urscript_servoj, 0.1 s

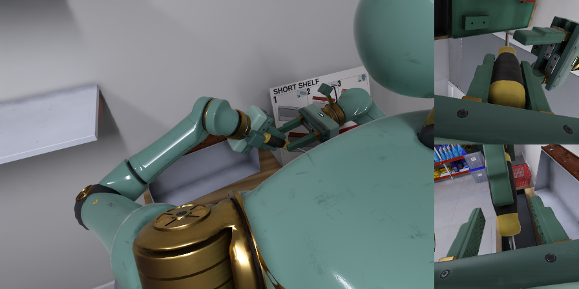R joints 24 29 -23 115 -104 84 -76, 378 -45 1127, -6 97 -25, 100 6 1, 55. L joints 58 36 -59 122 -119 70 58, 376 -18 1129, 4 -79 -61, 4 -61 79, 29. Torso joints 427. Base. Camera -80 230 1568, 74 -15 -66, -25 -97 -7
servoj([0.4256, 0.5122, -0.3933, 2.0146, -1.8189, 1.4605, -1.3234]) # right
rq_move(127) # right
servoj([1.0105, 0.6237, -1.0380, 2.1332, -2.0805, 1.2144, 1.0124]) # left
rq_move(188) # left
set_torso([0.427])
set_base([0.000, 0.000, 0.0000])

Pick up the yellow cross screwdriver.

servoj([0.4392, 0.5562, -0.3307, 2.0308, -1.7795, 1.5171, -1.3162]) # right
rq_move(90) # right
servoj([1.0116, 0.6256, -1.0358, 2.1358, -2.0783, 1.2154, 1.0132]) # left
rq_move(255) # left
